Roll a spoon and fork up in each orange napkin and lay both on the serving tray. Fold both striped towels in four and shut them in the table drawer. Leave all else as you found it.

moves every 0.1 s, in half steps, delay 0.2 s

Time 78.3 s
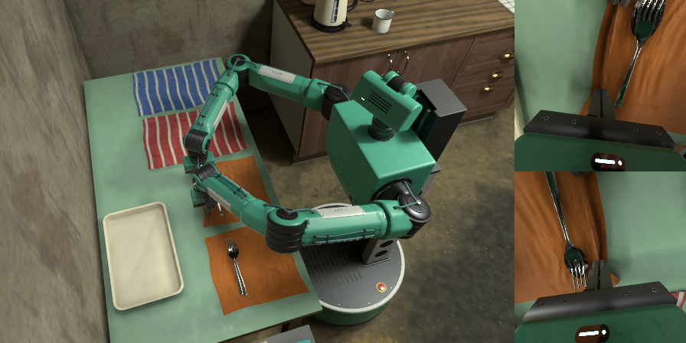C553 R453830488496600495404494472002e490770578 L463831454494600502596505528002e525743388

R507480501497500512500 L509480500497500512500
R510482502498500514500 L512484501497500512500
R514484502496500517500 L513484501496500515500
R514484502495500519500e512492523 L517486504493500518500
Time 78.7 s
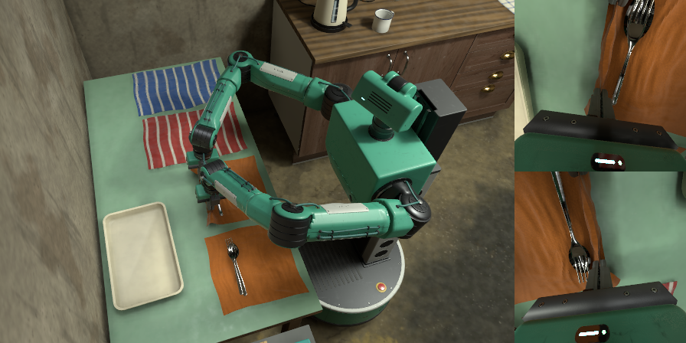C553 R455827489486599492405485472002e492769581 L464827454484599499595515528002e527737387

R515486504494500520500e515492524 L519486503494500520500e504480509
R517488504494500520500 L519488503494500520500e513462514
R519492503495500518500 L519490503495498519500e513462519
R519494505496500517500 L519492503495500518500e510468522
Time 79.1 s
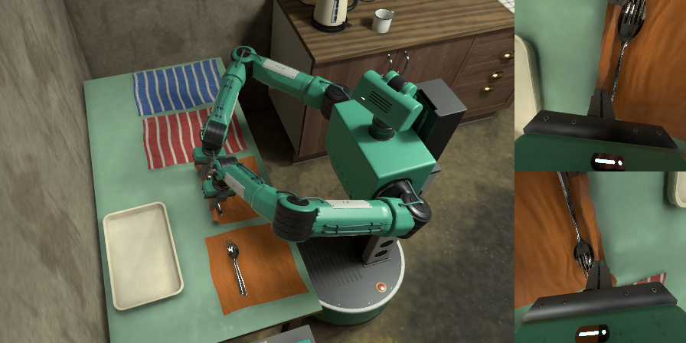C553 R458824490473595488408470473002e495767586 L468824455471595495592530527002e530729389

R520496506495500518500 L521498504495500518500
R519498505494500520500 L521500504494500520500
R519498505494500522500 L521500504494500522500
R520500506494500522500 L521500504494500520500
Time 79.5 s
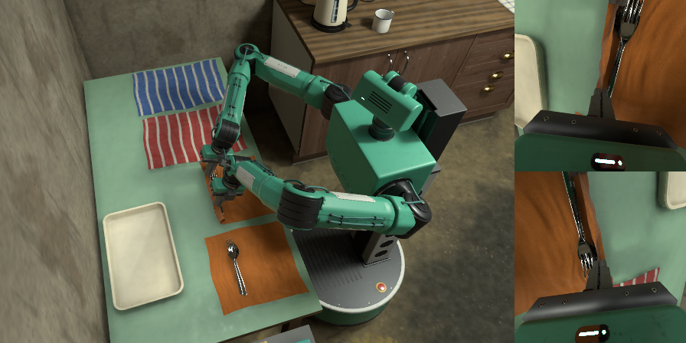C553 R461823491460590484413457474002e498768591 L471823456458590491587543526002e532722394

R519500505495500519500 L521500504495500518500
R514498502497500512500 L514500502496500511500
hold
hold
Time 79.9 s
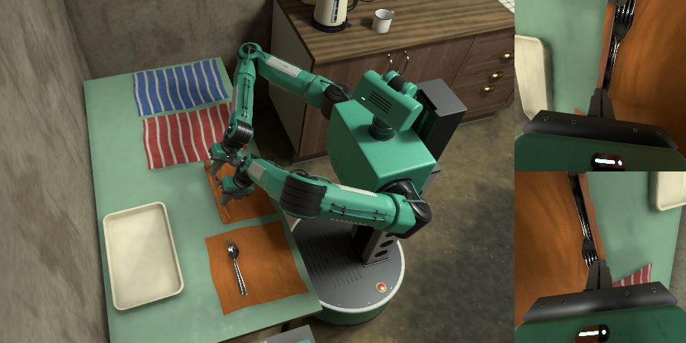C553 R465824492449584481420446476002e500770594 L475824458447584488581554524002e533719398

L501498497
hold
hold
hold
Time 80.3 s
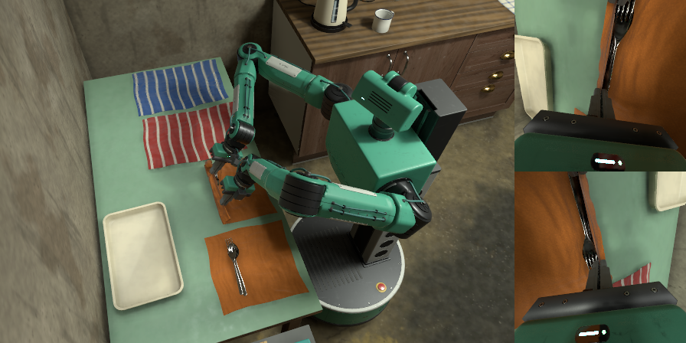C553 R465824492449584481420446476002e500770594 L475824457447584488581554523002e533719398

hold
R510500502497500508500 L512502501498498510500
R518502505496500517500 L519504503495498518500e501490532
R523502507494500522500 L524504505492500521500e498494536
R522500506494500520500 L521504504494500520500e491510519
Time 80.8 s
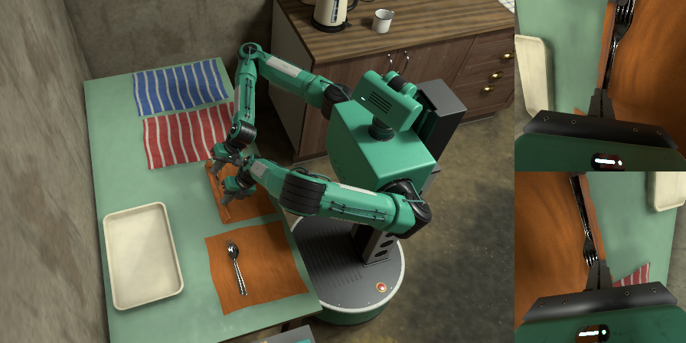C553 R466824492446582480421443477002e501771595 L476824458444582487578557524002e533718399

R519504503496500515500 L519506503496500515500e486524502
R517506504 L516508502497500508500e485526496
R517508504500500504500 L516508502498500505500
R518510505498500505500 L516508502498500505500
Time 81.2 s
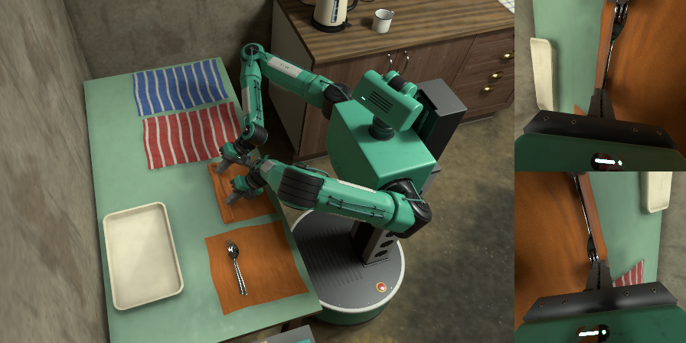C553 R470825494436574477429432479002e503774598 L480826459434574484571568521002e531721403

R518510505499500507500 L517510504498500505500
R515508504 L514510502
R509504500499502503500 L511506500
hold
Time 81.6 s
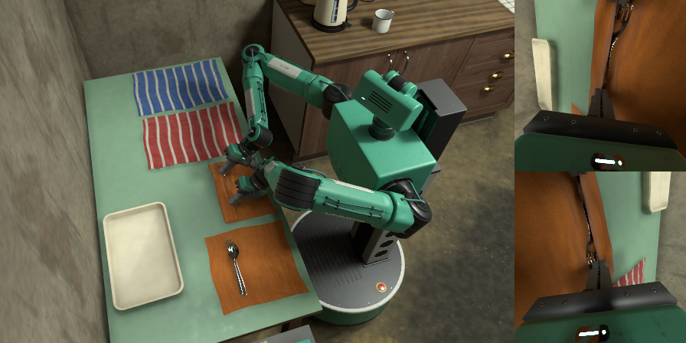C553 R473828495434571476432430479002e504776599 L483828460432571484568570520002e530722405

hold
hold
hold
R500496500501500497510 L502494499500500500510
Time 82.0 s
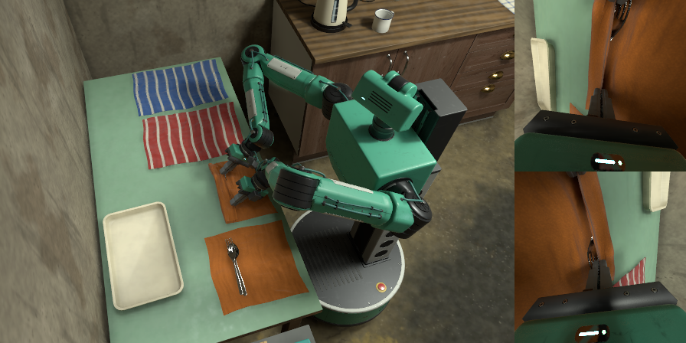C553 R473828495433571476432429481002e504776599 L483828460432571484568570520002e530723405

R500492500502500495512 L502492499501500497512
R502488499504500494500 L504488498502500495500
R504484498503500492508 L504486500502500490508
R508482499504500485500 L509482500504500485500
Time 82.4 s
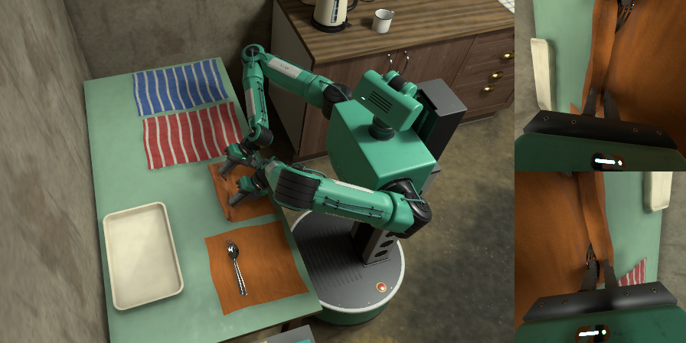C553 R473827495435573477430431480014e504776599 L483827460433572484569569520014e530722405

R512480501507500477508 L512480503507500477508
R513478501508500474500 L514476502509500472500
R513476499508500473507e492470491 L512476503509500472507e508498474
R510478498507500475500 L507478501507500477500e508498473
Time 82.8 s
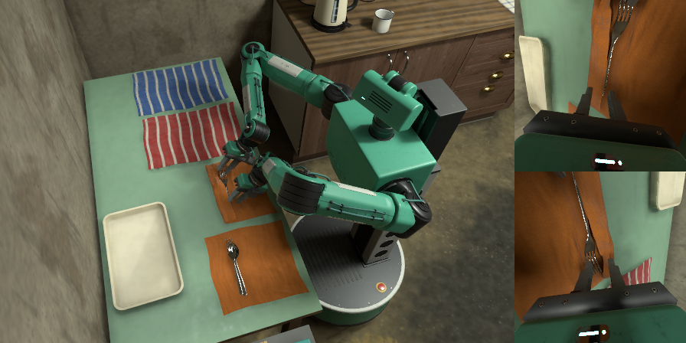C553 R475823495447582481421443477030e503771598 L485823461445583487579556523030e533719398

R503482497507500477510 L503482501507500477510e503506472
R498488495508500474500 L497486497508500474500
R493488494509500470511 L492488497509500472511
R493488494510500467500 L491488495509500470500
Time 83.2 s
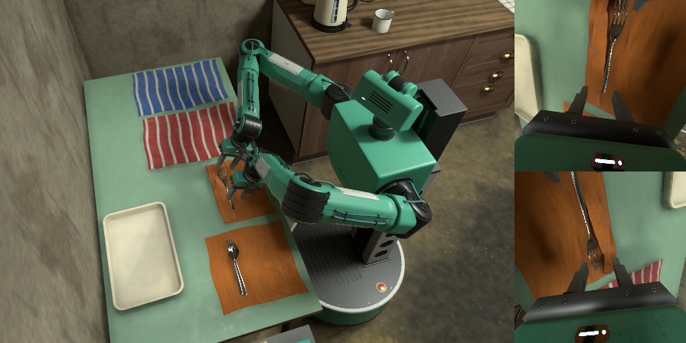C553 R475820495463592485412460474047e501766595 L485820461461592492588540526047e534720392

R493486494510500467510 L492486497510500467510
R495486493510500467500 L494484496510500467500
R496486495509500470507 L494484496510500469507e487536481
R496486495508500474500 L495486498508502473500
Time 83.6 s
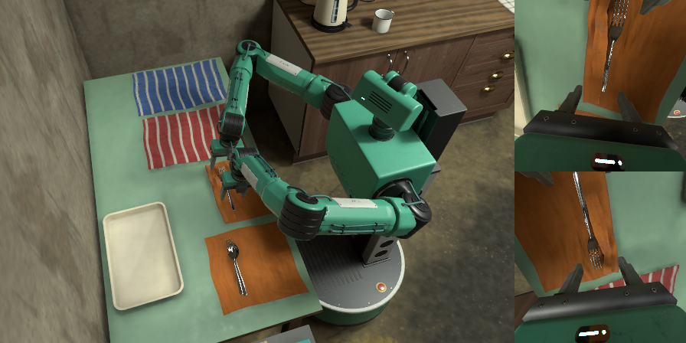C553 R474817494486599492405484472068e497764589 L483817460483599498595517528068e532727385

R496488495506500480500 L495486498506500478500
R498492496503500488500 L499492498503500488500
L501496497503500497500
hold
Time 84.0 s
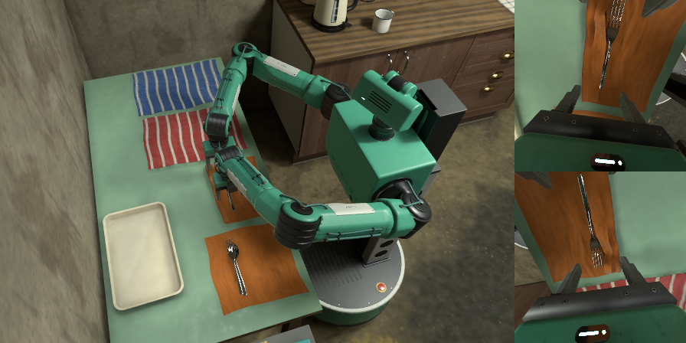C553 R472815493500600496404499471075e494763586 L482815460499600503596500528075e530732384

hold
R526504508500500500494 L527504506500500500494
R550510515e513500520 L551508512
R568510520500500500494 L569510518498500501494e506484504
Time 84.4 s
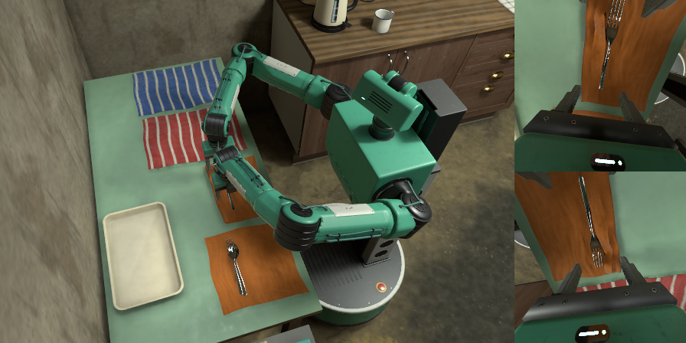C553 R474816493501600496404500471069e495764586 L483816460499600504596499528069e530732383

R572510521 L572510521e505482507
R573512522500500500494 L575512522500500500494e503486507
R571514521 L572514519e503490507
R563512518500500500494 L564514516500500500494e501492508
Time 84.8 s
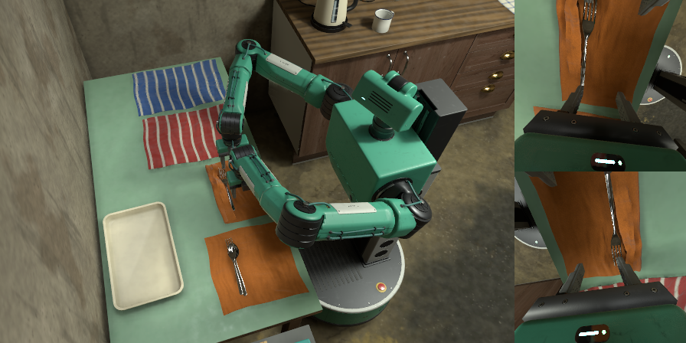C553 R488818498501600496404500471057e499764592 L498818465499600503596500528057e532728384

R553514516 L554514513e500496509
R540518511502500499494 L542516510500500500494e496502511
R529522507 L529522507e493506510
R519524505500500500494 L519526505502500499494e491512508
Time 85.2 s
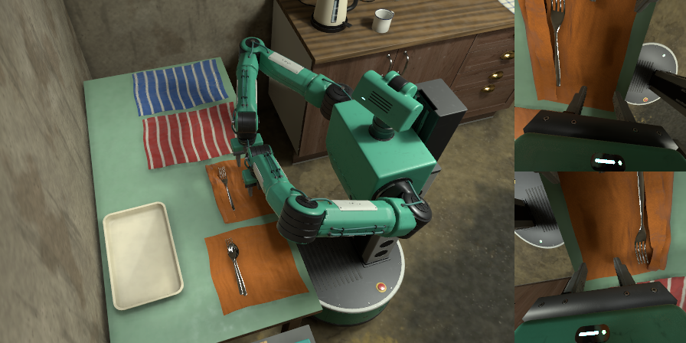C553 R499822502501600496404500471045e502765596 L509822468499600503596501528045e532727386

R515528504 L514528502
R512528503500500500494 L512528501500500500493
R512524501 L511526500
R509514500 L509516500
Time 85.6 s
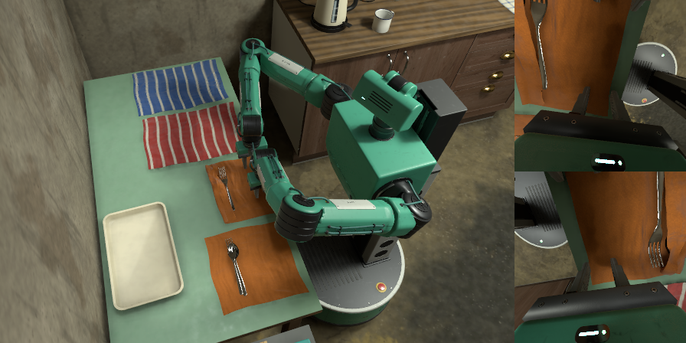C553 R502828503501600497404500472033e502768597 L512828469499600503596500528032e530729387

hold
hold
hold
R499502498 L501502497
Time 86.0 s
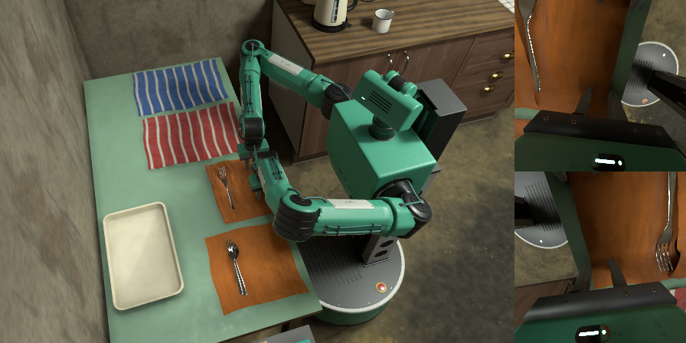C553 R503830503501600497404500472033e503769597 L513830469499600503596500528032e530730388

R499506498 L498506496
R499508498 L497508497
R499510498 L497510497
R499510498 L497510499
R499508498 L499508498
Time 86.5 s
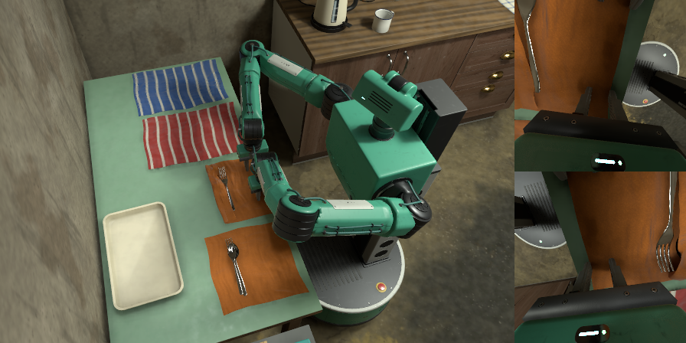C553 R503831503501600497404500472033e502769597 L512831469499600503596500528032e529731388

R499504498500500500497
L499502498
hold
hold
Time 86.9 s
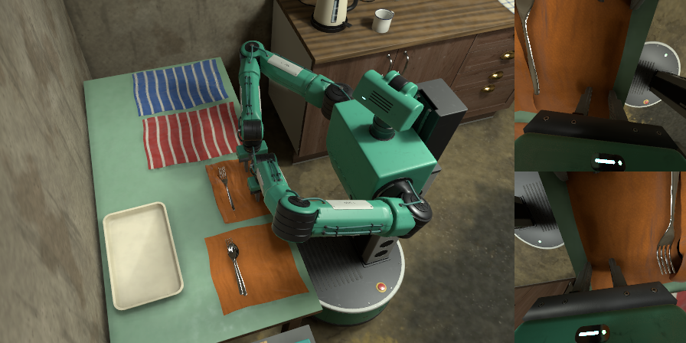C553 R502832503501600497404500472031e502770597 L511833469499600503596500528032e529732388

hold
hold
R499504498500500500497 L501502497500500500496
R499504498500500500494 L499502498
R499504498 L499502498502500499495
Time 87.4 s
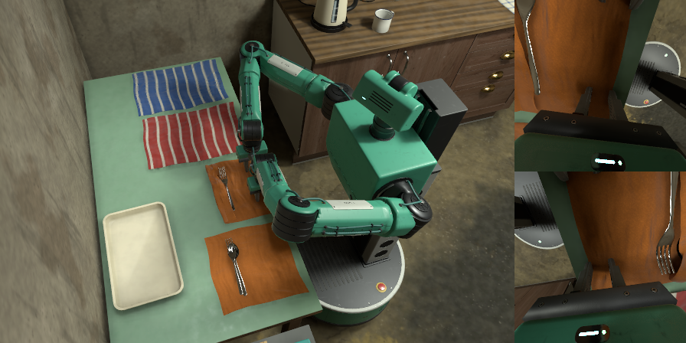C553 R502832503501600497404500472028e502770597 L511833468499600503596501528028e529732388

R497504499500500500494 L498502496
R497504497 L498502496500500500495
R497504497500500500494 L497502497
R497504497 L497502497500500500494
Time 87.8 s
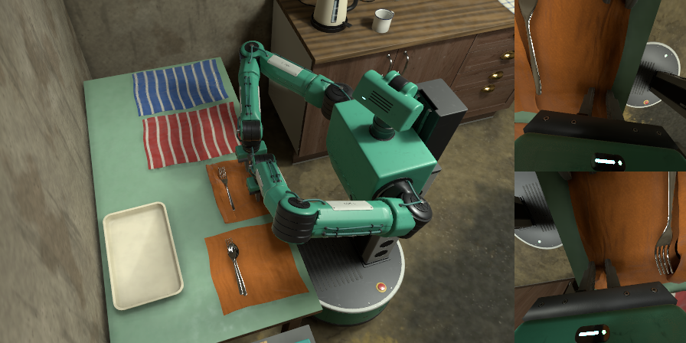C553 R501832502501600497404500472019e502770597 L510833468499600503596500528018e529732388

R495504498500500500496 L497502497
R495504498 L497502497500500500497
R497504497500500500497 L497502497
R497504497 L497500497500500500497
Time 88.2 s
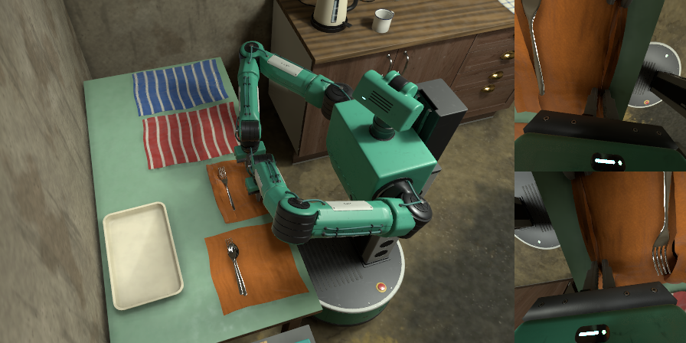C553 R500832502501600497404500472008e502770596 L509833468499600503596500528007e529733387

R497504497500500500497 L496500495
L497500497500500500497e501500502
R499504498 L498500496e501498502
R500504500500500500504
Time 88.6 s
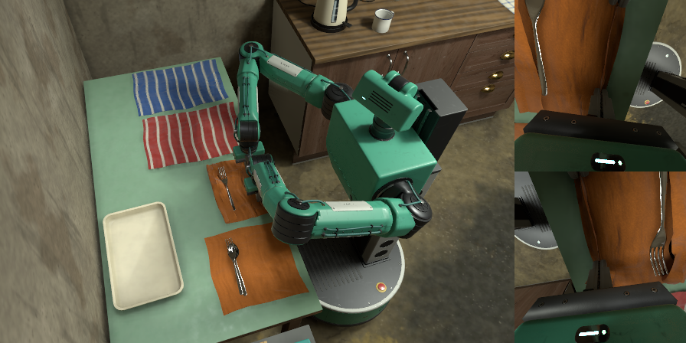C553 R499832502501600497404500472002e501770596 L508833468499600503596500528002e529733387

L501502497500500500504
L502500499
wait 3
R495488498 L497486497
R489474496 L489470496
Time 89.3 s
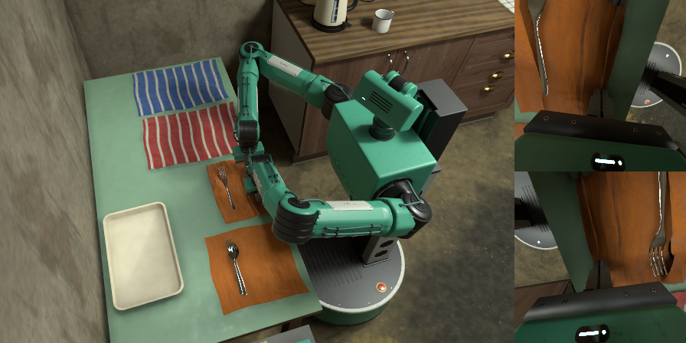C553 R499832502501600496404500472002e501770596 L508833467499600503596500528002e529732388

R486462493 L486460493
R486460493 L488462492
R484460494 L484462494e508488492
R482464493 L482464493e508488492
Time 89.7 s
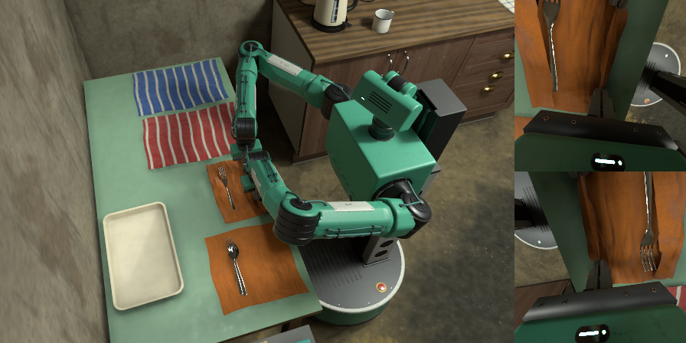C553 R496826501501600496404500472002e501768595 L505826466499600503596500528002e531730385

R476468491502500499500 L477468493501500497500e505496491
R474472490503500497500 L475472489502500495500
R471472489502500495500 L471474489502500495500
R468474488501500493500 L468474488502500495500
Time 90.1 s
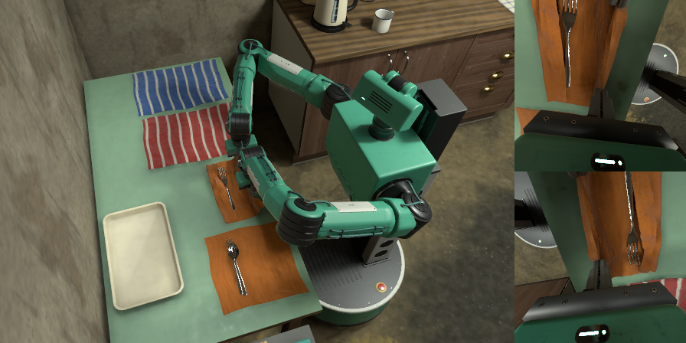C553 R491820499503600497404502472002e499765593 L500819465501600504596498528002e532729383

R467478489501500493500e487488480 L466478487502500495500
R464482487502500495500e484488474 L464482487502500495500
R461488486504500494500e482494475 L461488486503500492500
R461492486503500492500e481498467 L461494486504500489500
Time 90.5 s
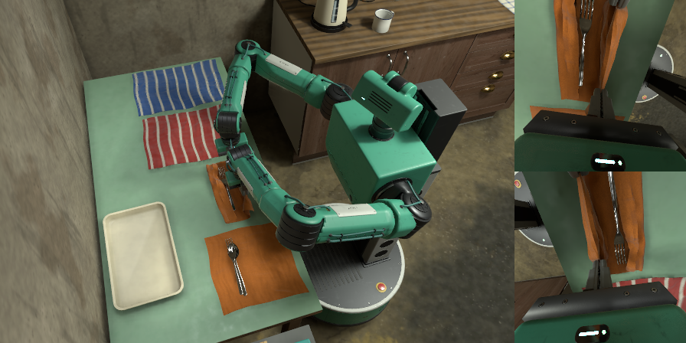C553 R483815497508600498404507472002e497763589 L493815462505600505596494528002e531731382

R460498485503500488500 L459498485503500488500e487530506
R460500485505500487500 L460502485503500488500
R461502486503500488500 L461500486503500488500
R464506487504500489500 L463508486504500489500
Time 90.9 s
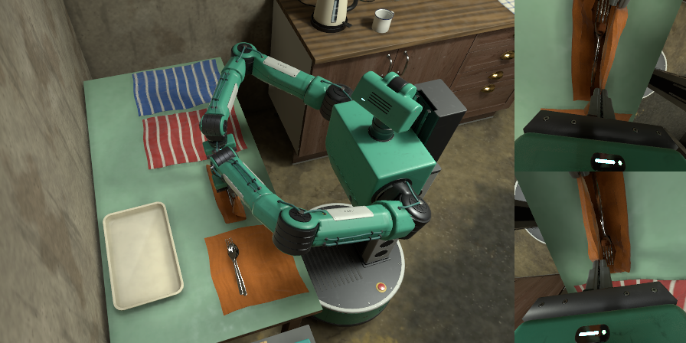C553 R474814494516599501405516472002e493762582 L484814460514599507595484528002e529736382

R466508487503500492500 L464510487503500492500
R468512488503500492500 L467512489501500493500
R471516489503500492500 L471514489503500492500e485528520
R472518491502500490500 L474518490504500489500
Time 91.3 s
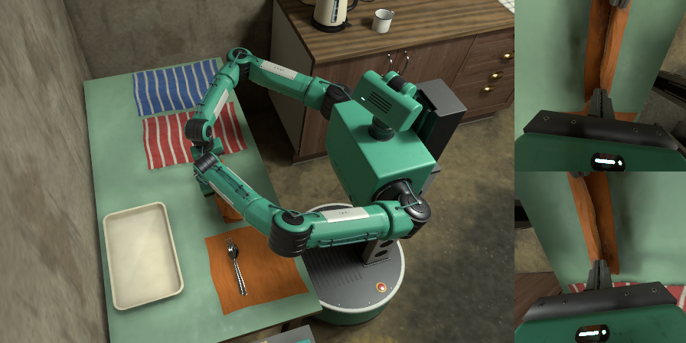C553 R467817491523597503407523472002e489764576 L476817457521597509593477528002e526743385

R474518490502500490500 L472518491504500489500
R474518490502502490500 L474520490502500490500
R474518490503500492500 L474518490501500493500
R476516491504500494500 L476518491502500495500
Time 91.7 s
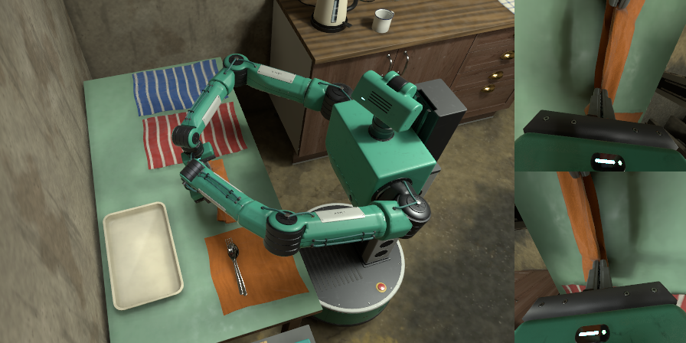C553 R460821489530595505409531473002e486766569 L470821455529595512591469527002e523750388

R486510493503500497500 L486510493
hold
L504496498500500500500
hold
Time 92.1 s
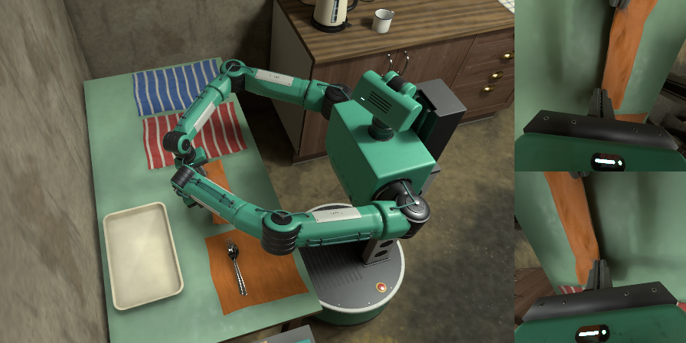C553 R457823488534594506410534474002e485768565 L466823454531594513590466527002e522754391

hold
hold
hold
R499500498 L497500499
R492502497 L492504497
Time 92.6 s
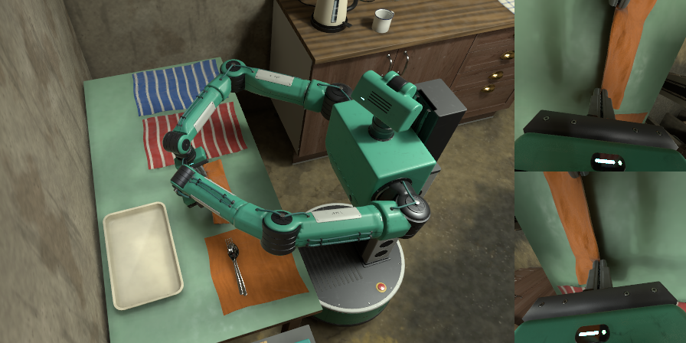C553 R457823488533594506410534474002e485768565 L466823454532594513590466527002e522754391

R487506495 L487506495
R483508492 L483508492
R483508492500500500500 L483508492
R482508493 L483510492e493514523
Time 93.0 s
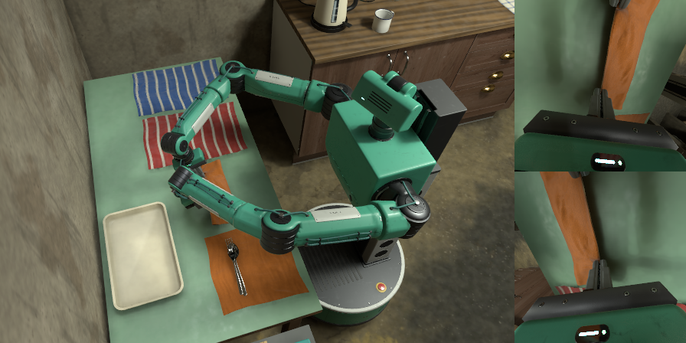C553 R454825487534594506410534474002e484769563 L463825453532594513590466527002e521756393

R482508493 L482508493
R482508493 L481508491
R482508493 L481508491
R483506492 L483508492
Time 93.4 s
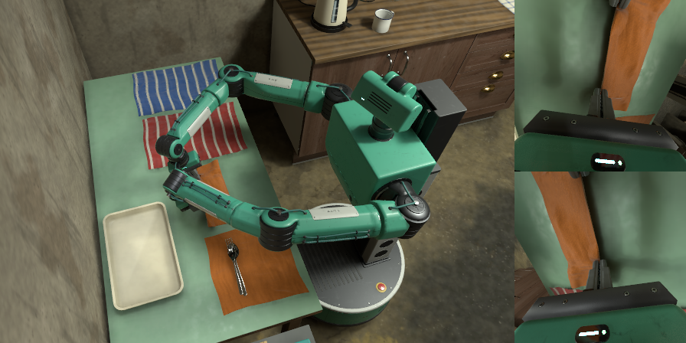C553 R449827486534594506410534474002e483770560 L459827452532594513590466527002e520758396

R486506493e493498479 L487508495
R489504494 L489504496
hold
L501500497
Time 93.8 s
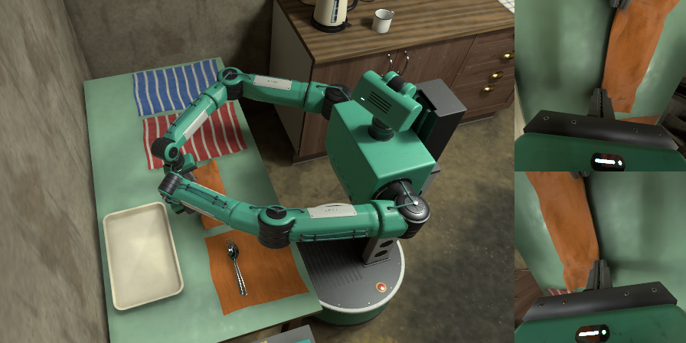C553 R446829485534594506410534474002e482770557 L455829450532594513590466527002e519761399

hold
hold
R502498499
R502500499499500503500 L502500499499500503500
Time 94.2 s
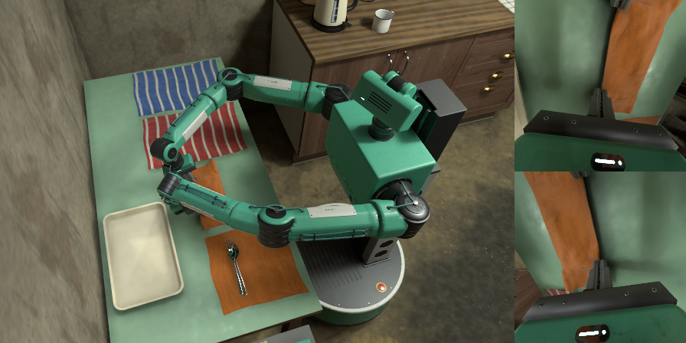C553 R446829484534594506410534474002e482770556 L455829450532594513590466527002e519761400

R499504498497500508500 L502502499499500507500
R497506497497500512500 L501504497497500512500
R497504497497500512500 L498504496498500514500
R497502497497500512510 L499504498497500512510
R499500498498500510507 L499502498498500510507
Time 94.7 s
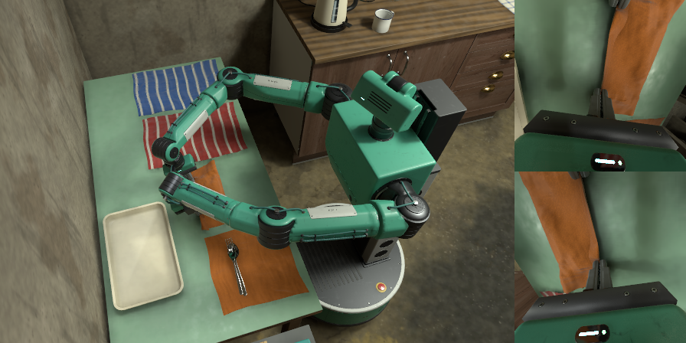C553 R445830484528596505408528473002e483770558 L454830450526596511592472527002e520760397

R500498500499500507506 L501498497498500505512
R502492499498500505500 L501492497500500504500
R504486498498500505514 L504486498498500505507
R504478500498500505500 L506476499499500507500e503478497
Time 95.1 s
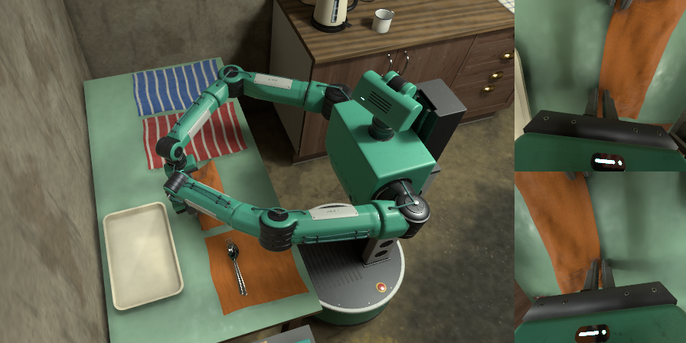C553 R444830484522598503406522473016e483770561 L454830450521597509593478528016e520758395

R506470499497500508510 L507468501498500510510
R507462501498500510500 L509462500496500511500
R512462501499500512507 L512462501498500510507
R514466502498500510500 L514466502498500510500
